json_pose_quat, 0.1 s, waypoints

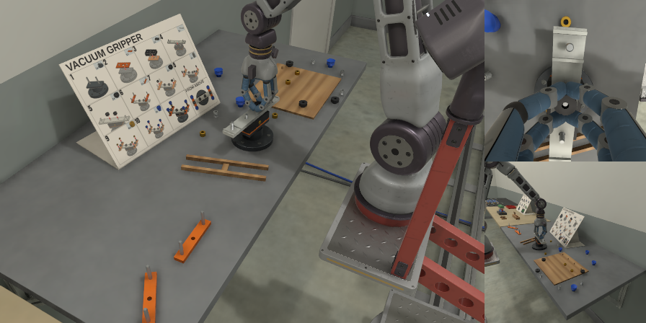R 704 -102 107, 0 0 -100, -100 3 0, 0, tips 19 -4 146, 18 6 147, -18 5 146, -18 -6 146. Base. Camera 270 809 750, 36 -67 -65, -88 -47 0
{"arm": {"position": [0.704, -0.102, 0.107], "rotation": [0.001, 0.695, -0.719, -0.001], "gripper": 0.000, "thumb": [0.019, -0.004, 0.146], "index": [0.018, 0.006, 0.147], "middle": [-0.018, 0.005, 0.146], "ring": [-0.018, -0.006, 0.146]}, "base": [0.000, 0.000, 0.000]}

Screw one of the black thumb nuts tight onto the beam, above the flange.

{"arm": {"rotation": [0.001, 0.711, -0.703, -0.001], "gripper": 0.001, "thumb": [0.018, -0.001, 0.144], "index": [0.018, -0.001, 0.143], "middle": [-0.018, -0.001, 0.143], "ring": [-0.018, -0.001, 0.143]}}
